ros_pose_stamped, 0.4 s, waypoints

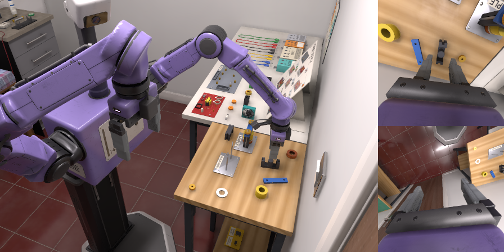R 378 -194 491, 0 0 -100, 0 100 0, 94. L 553 350 86, 0 0 -100, -33 95 0, 43. Base. Camera 728 -564 941, -40 66 -64, 85 52 0
right_pose: {position: {x: 0.3775, y: -0.1939, z: 0.4909}, orientation: {x: 0.000, y: 1.000, z: 0.000, w: 0.001}}
right_gripper: {position: 0.0940}
left_pose: {position: {x: 0.5530, y: 0.3497, z: 0.0855}, orientation: {x: -0.165, y: 0.986, z: 0.000, w: 0.001}}
left_gripper: {position: 0.0426}
base: {forward: 0.0000, left: 0.0000, turn_left: 0.000}

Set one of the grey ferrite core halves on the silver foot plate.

right_pose: {position: {x: 0.3772, y: -0.1936, z: 0.4910}, orientation: {x: 0.000, y: 1.000, z: 0.000, w: 0.001}}
left_pose: {position: {x: 0.5527, y: 0.3493, z: 0.0301}, orientation: {x: -0.171, y: 0.985, z: 0.001, w: 0.000}}
base: {forward: 0.0001, left: 0.0000, turn_left: 0.000}
